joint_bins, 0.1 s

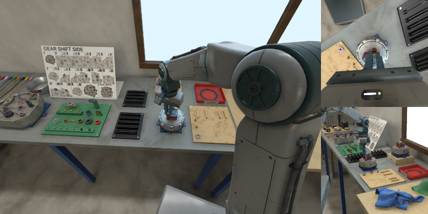R joints -26 20 16 104 -7 57 -130, 428 300 116, 1 0 -100, 9 100 0, 9. Torso joints 424. Base. Head 21 46. Camera -1 178 616, 65 24 -72, 35 -94 0

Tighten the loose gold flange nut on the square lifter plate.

122 128 121 128 131 128 163 0 128 128 128 128 128 128
